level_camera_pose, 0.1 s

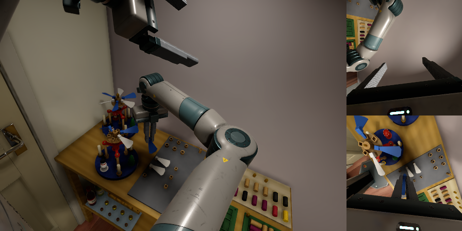R -30 582 543, 1 100 -3, 90 0 43, 12. L 38 106 416, 69 44 58, -24 -61 75, 128. Base. Camera 1610, 8 63 77, 99 -12 0
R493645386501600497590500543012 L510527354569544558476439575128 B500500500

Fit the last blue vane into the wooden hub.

R476637385500600495598501518000 L509527354
